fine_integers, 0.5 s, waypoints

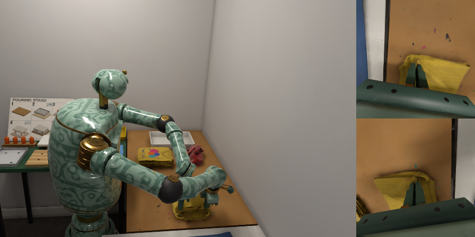R 559 -114 55, -3 32 -95, 8 -94 -32, 3. L 435 -123 53, -3 7 -100, -5 100 7, 4. Base. Camera 265 -1197 878, 11 93 -34, 99 -10 7
55924,-11388,5515,-28143,-1197,167,302,43473,-12260,5305,799,-31116,-1119,404,0,0,0

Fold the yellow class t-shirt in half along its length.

55985,-11775,3752,-28136,-1192,161,62,43625,-12668,3570,802,-31108,-1115,534,29,-16,2
